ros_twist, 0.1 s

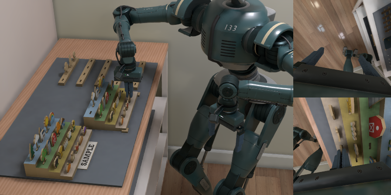R 364 -254 61, -1 0 -100, 66 -75 0, 4. L 369 282 130, 0 0 -100, 0 -100 0, 110. Base. Camera 1393 1149 1129, -53 -66 -53, -77 64 -2

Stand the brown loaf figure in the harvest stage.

right_twist: {linear: {x: 0.004, y: 0.002, z: -0.016}, angular: {x: 0.00, y: 0.00, z: 0.00}}
right_gripper: {position: 0.000}
left_twist: {linear: {x: 0.000, y: 0.000, z: 0.000}, angular: {x: 0.00, y: 0.00, z: 0.00}}
left_gripper: {position: 0.110}
cmd_vel: {linear: {x: 0.000, y: 0.000}, angular: {z: 0.00}}
